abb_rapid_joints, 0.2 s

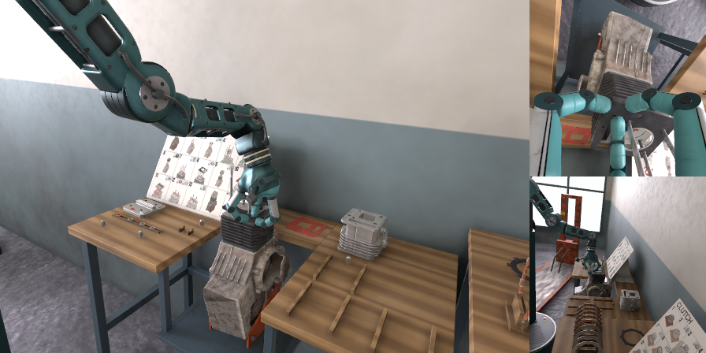R joints -57 32 49 -29 -80 -83, 362 387 120, -13 16 -98, -82 54 20, 22, tips 0 -18 135, 17 10 136, -17 10 136. Torso joints 831. Base. Camera 437 -351 485, -7 95 -32, 100 8 4
MoveAbsJ [-56.8,32.0,49.2,-29.1,-79.9,-83.1], vmax, fine, tool0;
g_MoveTo 21.5;
Set_thumb [0.0,-18.2,135.1];
Set_index [16.6,9.6,135.8];
Set_middle [-17.1,9.9,135.9];
Set_torso [831.1];
Set_base [0.0,0.0,0.0];

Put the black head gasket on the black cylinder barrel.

MoveAbsJ [-56.8,31.8,49.4,-29.1,-79.9,-83.0], vmax, fine, tool0;
g_MoveTo 6.5;
Set_thumb [0.0,-18.4,134.2];
Set_index [13.6,7.6,134.7];
Set_middle [-14.1,7.9,134.0];
